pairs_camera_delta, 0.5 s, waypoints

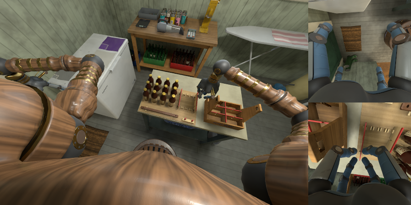R 388 -60 819, 6 48 88, -60 -69 41, 28, tips 0 -24 179, 24 0 179, 0 23 179, -24 0 179. L -739 -42 745, 0 47 88, 90 -39 21, 195, tips 0 110 179, 110 0 179, 0 -110 179, -110 0 179. Base. Camera 878, 0 -46 -89

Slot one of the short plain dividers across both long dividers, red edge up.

R: position x=-10 y=+34 z=+71 rotation rx=+0.4 ry=+3.5 rz=+5.9 grip=-1 thumb thumb_x=+0 thumb_y=+0 thumb_z=+0 index index_x=+0 index_y=+0 index_z=+0 middle middle_x=+0 middle_y=+0 middle_z=+0 ring ring_x=+0 ring_y=+0 ring_z=+0 | L: position x=+0 y=+0 z=+0 rotation rx=+0.0 ry=+0.1 rz=+0.0 | base forward=+0 left=+0 turn_left=+0.0
